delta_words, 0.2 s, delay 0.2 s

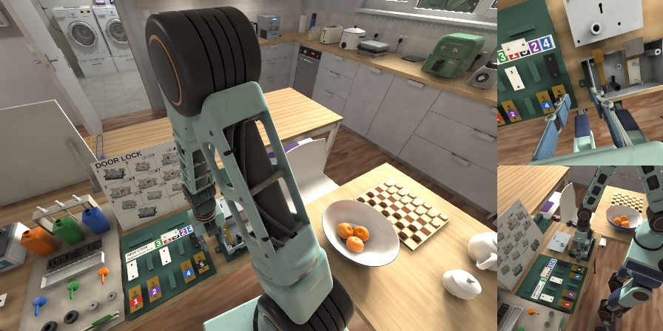R -124 674 323, 1 100 0, 88 0 48, 48. Base. Camera 771, 0 69 73, 100 0 0

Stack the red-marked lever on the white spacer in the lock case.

R left 86 near 55 tipaway 0
